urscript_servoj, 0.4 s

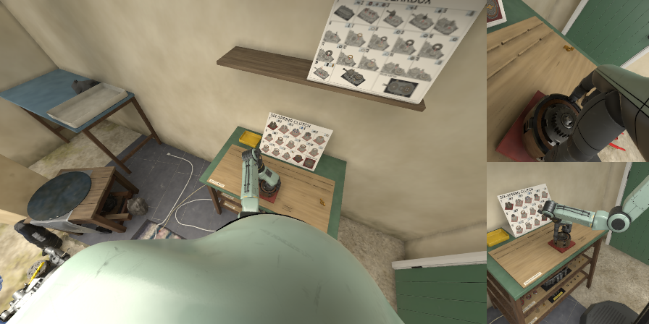R joints -24 19 72 -35 -106 108, 542 75 94, 0 0 -100, 0 -100 0, 66, tips 20 -2 149, 20 113 150, 8 54 76, -14 52 68. Torso joints 810. Base. Camera 55 19 966, 53 25 -81, 43 -90 0
servoj([-0.4158, 0.3362, 1.2597, -0.6110, -1.8576, 1.8842])
rq_move(110)
set_thumb([0.020, -0.002, 0.149])
set_index([0.020, 0.113, 0.150])
set_middle([0.008, 0.054, 0.076])
set_ring([-0.014, 0.052, 0.068])
set_torso([0.810])
set_base([0.000, 0.000, 0.0000])

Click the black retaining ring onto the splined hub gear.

servoj([-0.4156, 0.3356, 1.2694, -0.6083, -1.8648, 1.8805])
rq_move(108)
set_thumb([0.020, -0.003, 0.149])
set_index([0.020, 0.114, 0.150])
set_base([0.000, 0.000, 0.0004])
